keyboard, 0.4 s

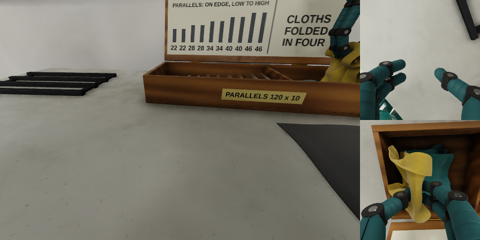R 388 34 379, -1 100 0, -99 -1 14, 3, tips 0 -15 146, 12 5 147, -12 5 148. L -340 -2 255, -1 100 -1, 62 2 79, 44, tips 0 31 146, 12 -30 147, -12 -29 147. Base. Head 8 30. Camera 153, 0 50 87, 100 0 0

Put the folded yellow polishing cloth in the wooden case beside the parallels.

R> a15 f17 w2 x3 L> x1
